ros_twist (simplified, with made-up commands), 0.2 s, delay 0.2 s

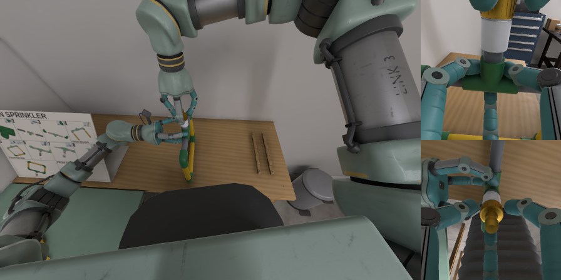R 447 44 291, -3 1 -100, -49 -87 1, 39, tips 0 -28 147, 23 14 146, -24 14 146. L 449 46 202, -7 -100 -3, -83 4 56, 29, tips 0 22 146, 20 -8 146, -20 -12 145. Base. Head -7 53. Camera 100 -7 603, 60 -7 -80, -12 -99 0

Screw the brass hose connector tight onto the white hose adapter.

right_twist: {linear: {x: 0.000, y: -0.002, z: 0.004}, angular: {x: 0.09, y: 0.01, z: 1.93}}
right_gripper: {position: 0.039}
right_thumb: {thumb_x: 0.000, thumb_y: 0.000, thumb_z: 0.000}
right_index: {index_x: 0.000, index_y: 0.000, index_z: 0.000}
right_middle: {middle_x: 0.000, middle_y: 0.000, middle_z: 0.000}
left_twist: {linear: {x: 0.000, y: 0.000, z: 0.000}, angular: {x: 0.00, y: 0.00, z: 0.00}}
left_gripper: {position: 0.014}
left_thumb: {thumb_x: 0.000, thumb_y: 0.000, thumb_z: 0.000}
left_index: {index_x: 0.000, index_y: 0.000, index_z: 0.000}
left_middle: {middle_x: 0.000, middle_y: 0.000, middle_z: 0.000}
cmd_vel: {linear: {x: 0.000, y: 0.000}, angular: {z: 0.00}}
head: {pan: 0.00, tilt: 0.00}
